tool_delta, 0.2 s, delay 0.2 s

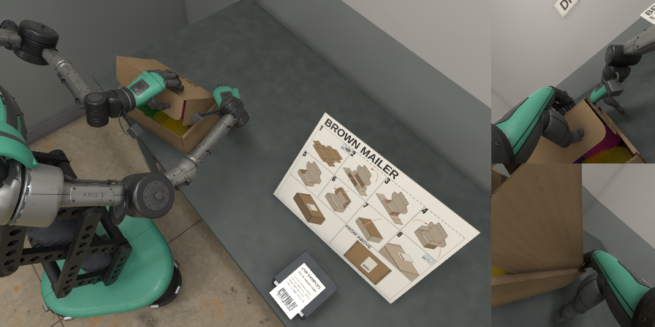R -61 918 705, -6 98 21, -23 -22 95, 96, tips 15 -12 123, 20 97 126, 4 106 125, -13 107 121, -28 105 102. L -184 777 640, 38 83 40, -60 55 -58, 42, tips 15 -18 124, 21 -76 125, 4 -75 125, -12 -76 122, -27 -78 109. Base. Camera 1794, 2 87 49, 100 -2 0

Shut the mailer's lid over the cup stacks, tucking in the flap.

R500498502500500499500t500500500i501497500m500500500r500499500l500500501 L498503503502491488499t500500500i500501500m500500500r500500500l500500500 B500500500
